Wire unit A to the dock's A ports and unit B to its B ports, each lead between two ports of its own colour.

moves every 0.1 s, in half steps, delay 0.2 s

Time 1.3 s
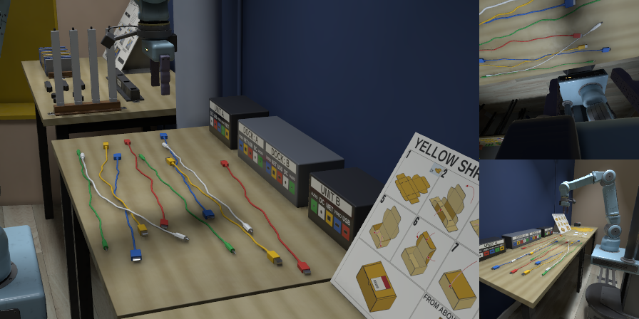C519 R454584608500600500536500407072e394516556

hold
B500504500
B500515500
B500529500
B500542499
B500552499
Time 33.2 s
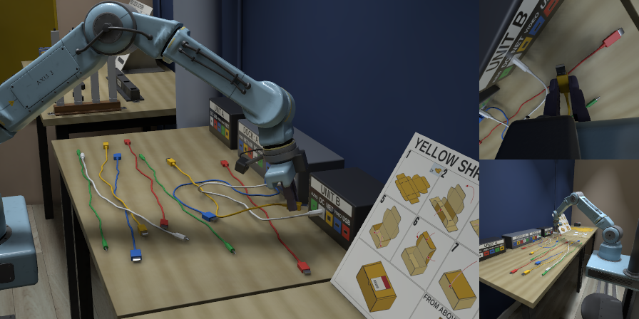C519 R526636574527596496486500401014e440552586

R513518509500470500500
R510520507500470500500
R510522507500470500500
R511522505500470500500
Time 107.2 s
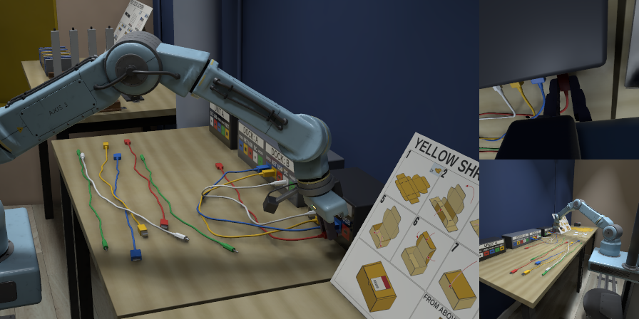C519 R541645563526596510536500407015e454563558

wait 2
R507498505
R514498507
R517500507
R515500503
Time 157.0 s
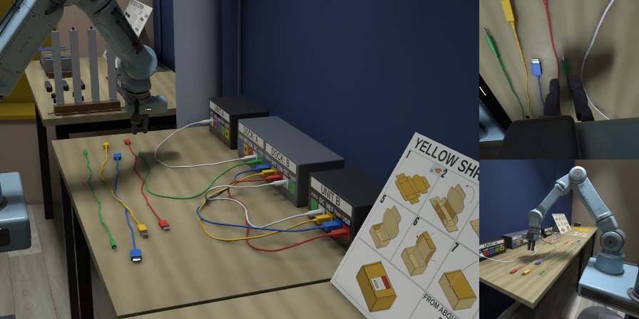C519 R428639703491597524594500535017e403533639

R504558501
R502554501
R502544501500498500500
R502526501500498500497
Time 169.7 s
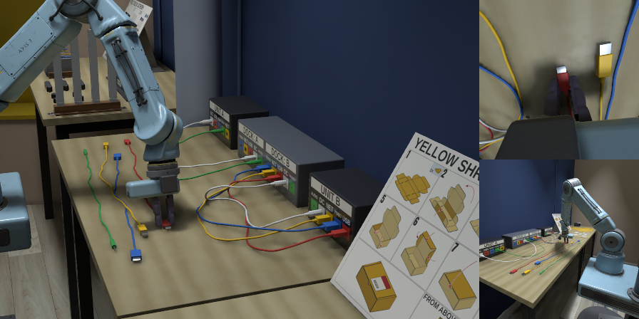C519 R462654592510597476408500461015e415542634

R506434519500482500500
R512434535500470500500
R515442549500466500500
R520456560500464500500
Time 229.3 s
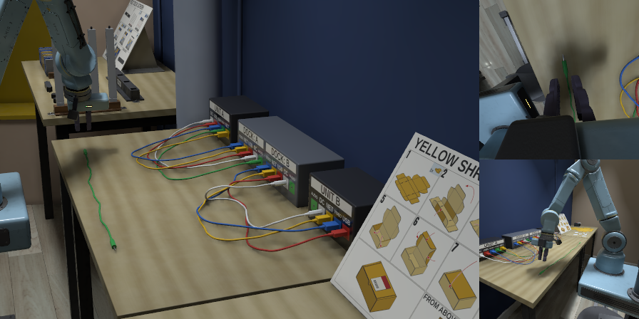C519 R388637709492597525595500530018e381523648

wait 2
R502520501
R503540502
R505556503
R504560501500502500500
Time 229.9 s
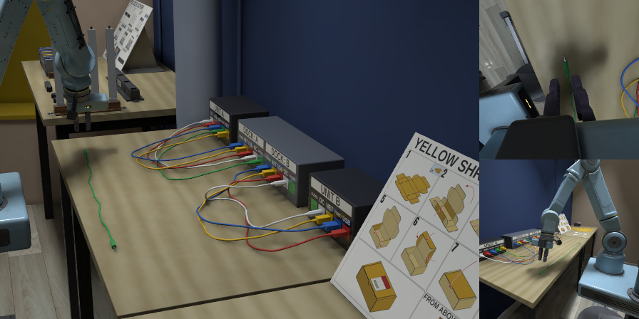C519 R389640709492597525595500530018e384525651

R503554499
R501540498
R500526500
R500512500
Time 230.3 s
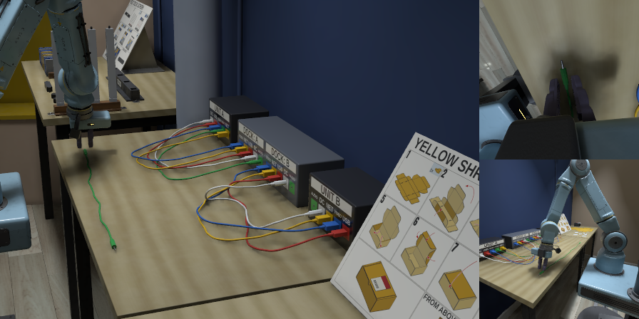C519 R389652709492597525596500529018e390531659

R500504500
hold
hold
R500500500500500500482
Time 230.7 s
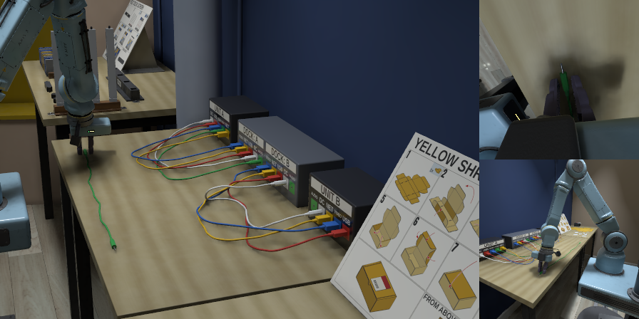C519 R389654709492597525596500529018e390532660

hold
hold
hold
hold
hold
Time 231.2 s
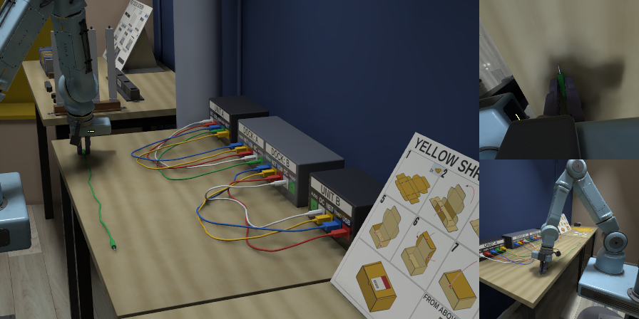C519 R389654709492597525596500529009e390532660

hold
hold
R503476499500502500500
R508450496500504500500
R522428481500514500500
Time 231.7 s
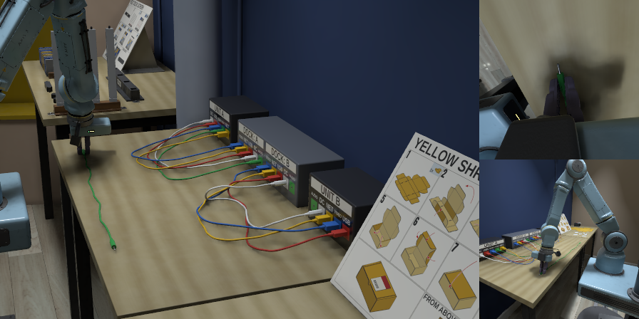C519 R389654709492597525596500529008e389530659

R540424470500526500500
R562438453500530500500
R576460443499530502500
R585482437499530502500
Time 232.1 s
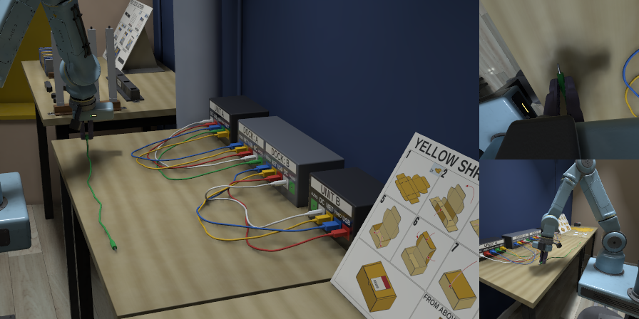C519 R396639704496597526599500516008e382523644

R587494434500528500500
R586500435500526500500
R587500434500528500500
R587500434501528498500
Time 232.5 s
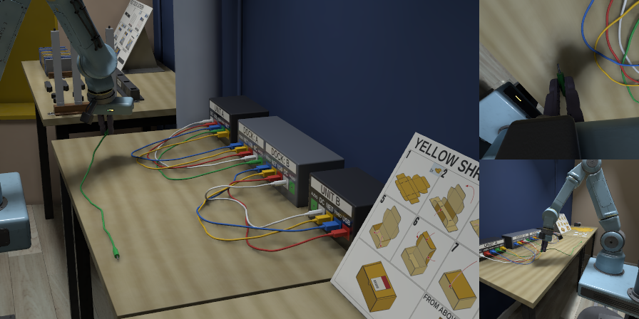C519 R416635689501597526600501492008e385522635

R585502433498528499500
R585502433498526499500
R587500434500526500500
R588500432500528500500
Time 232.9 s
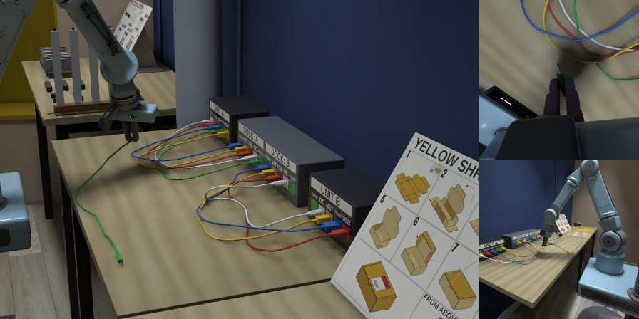C519 R433635677506597525597500474008e390524628

R586500435500528500500
R584500434500528500500
R586500431498528499500
R586500435498526499500
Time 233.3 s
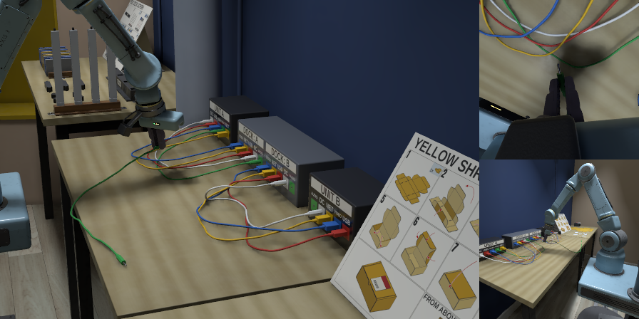C519 R452635663511597524589501455008e397528623

R586500435501526498500
R585502433501526498500
R585500433498528499500
R584500434498528499500
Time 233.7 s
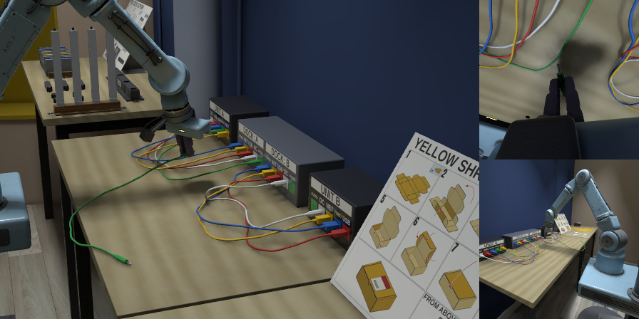C519 R470635648516596521578501438008e405533618

R584500434500526500500
R585500433500526500500
R587500434500528500500
R586504435499528497500
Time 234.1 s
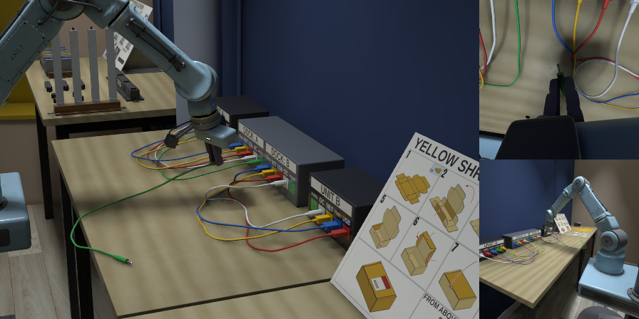C519 R489635634519597517564501423008e414541615

R583512443499528497500
R575532462500528500500
R563548483500524500500
R550546501498518499500
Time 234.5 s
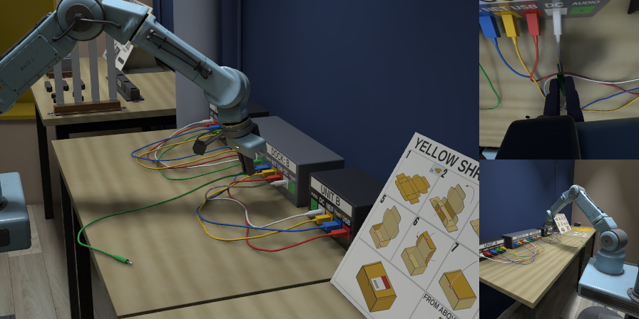C519 R509638620523597512544501410008e424553614

R539530510498512499500
R522514510
hold
R500500500
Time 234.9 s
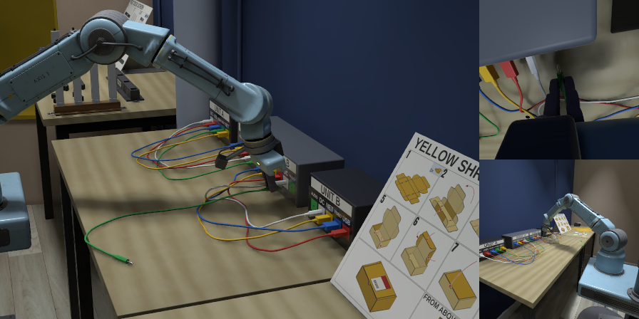C519 R517645621524597509536500407008e431562617

hold
hold
R508500503501500498500
R517500507
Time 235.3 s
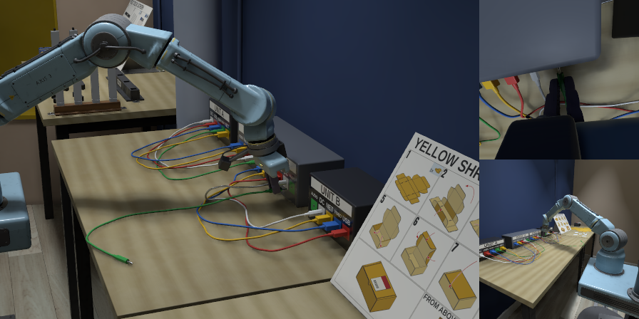C519 R518646621524597509536500407008e431562617

R519500508
R516498509
R514500505
R514500505
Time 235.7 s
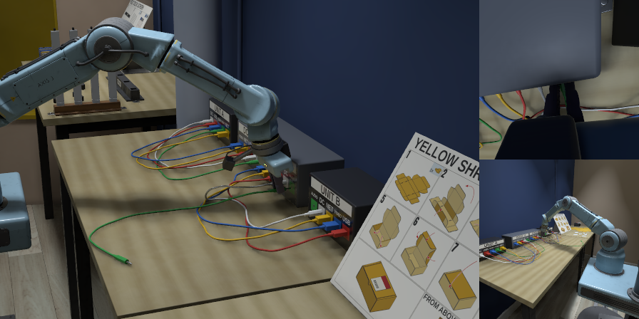C519 R521645622525596509536500407008e433565618

R509500504
hold
hold
R509500504
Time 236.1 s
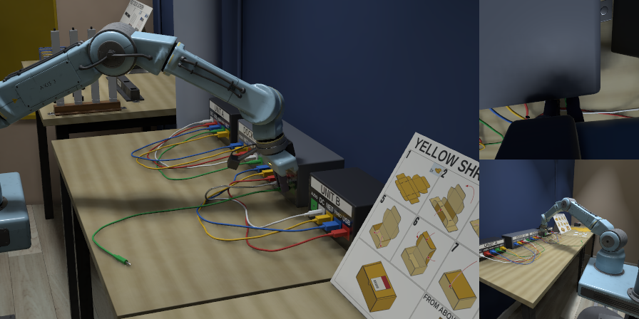C519 R522645623524597509536500407008e434567618

R515502506
R520502509
R520502509
R517502507
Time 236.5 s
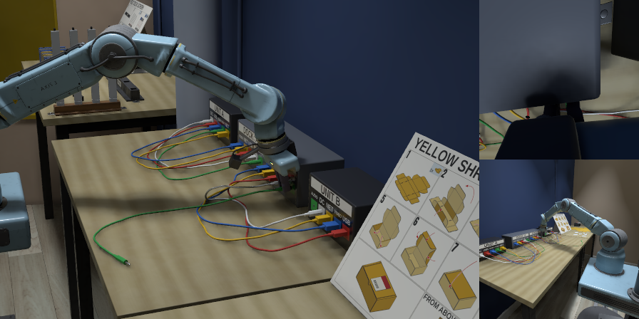C519 R524645623524597509535500406008e435569619

hold
R508502503
R500502500
R497502501
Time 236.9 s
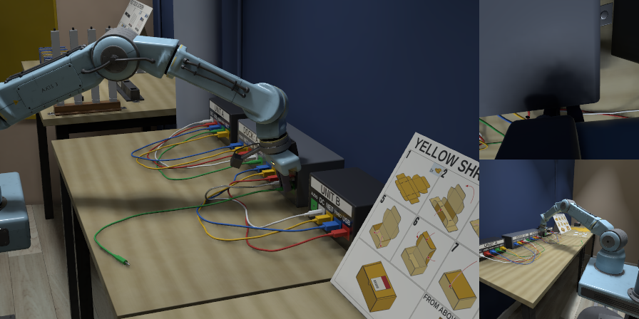C519 R524645623524597509535500406008e435569619

hold
hold
R497500501502500501510
R497500501502500501505
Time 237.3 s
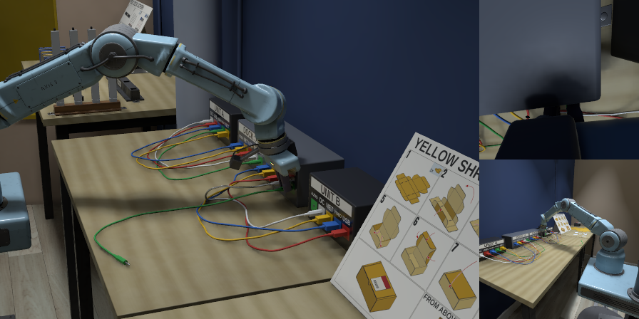C519 R524645623525596509536500407008e434568619

hold
hold
R498496499
R496476499
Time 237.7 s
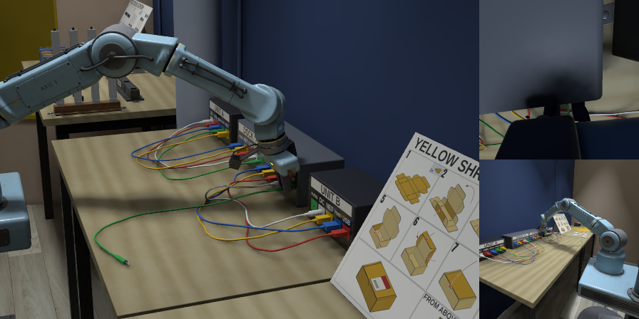C519 R523645624525596510536500407014e434568619

R486454495500504500500
R463444484500518500500
R440450474500532500500
R420470464500536500500
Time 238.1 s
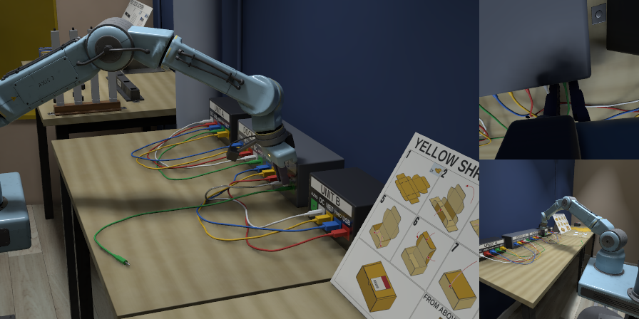C519 R518636621526596508527500404014e430560619

R407492455499536502500
R400502451499534502500
R399504452500534500503
R400502451500536500500
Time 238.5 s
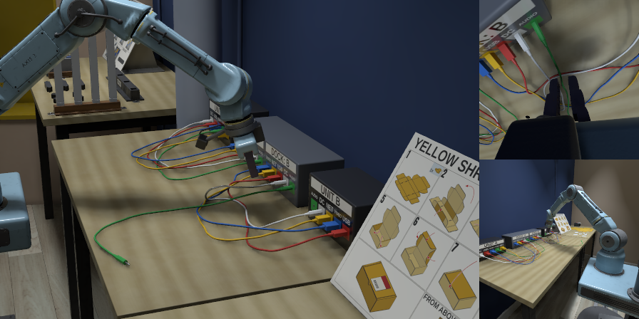C519 R501634613527596501504500400014e417544619

R402502452499536502500
R401502454501536503500
R401502454501534503500
R400502451499534502500
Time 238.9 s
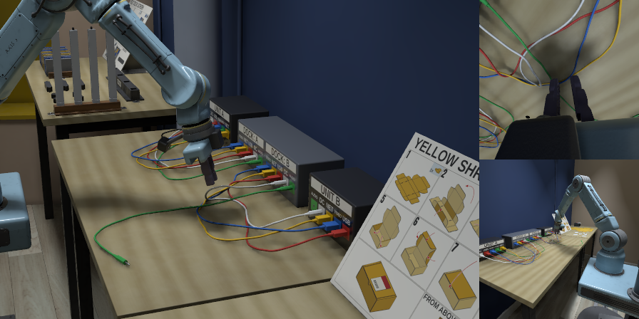C519 R479634602526596494477500403017e405533620

R401504454500536500500
R399506452500536500500
R399506452499536502500
R401506454501534503500
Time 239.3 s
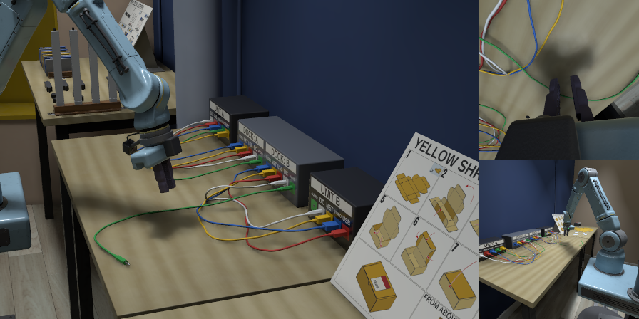C519 R457635592524596488452501412017e394526620

R404508456502534501500
R418508460500530500500
R438508470499522502500
R465504483499512502500
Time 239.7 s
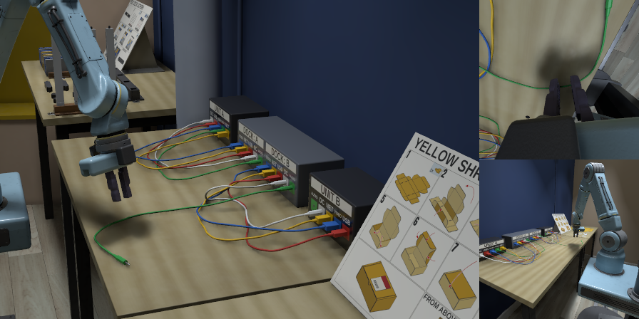C519 R435637582519597482430501428017e386522618

hold
hold
hold
hold
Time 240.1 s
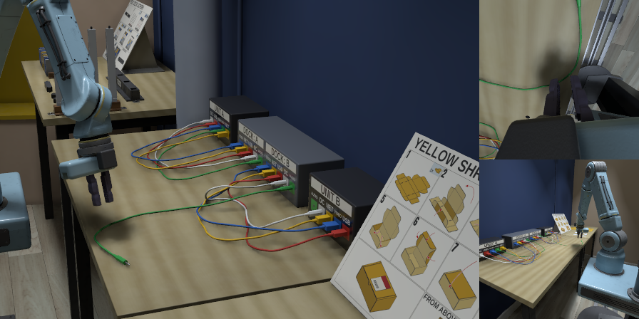C519 R433637580518597481428500431017e385522618

hold
R501500498
hold
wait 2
B500495500
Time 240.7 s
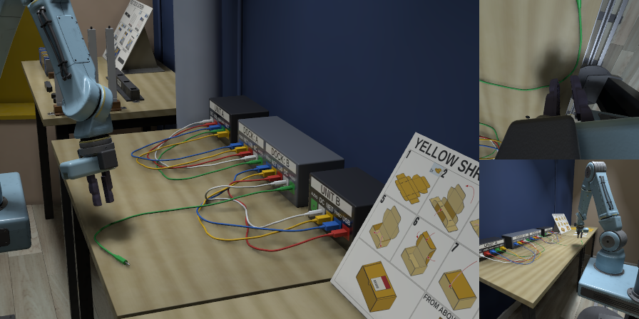C519 R433637580518597481428500431017e385522618

B500484500
B500469500
B500456500
B500450500
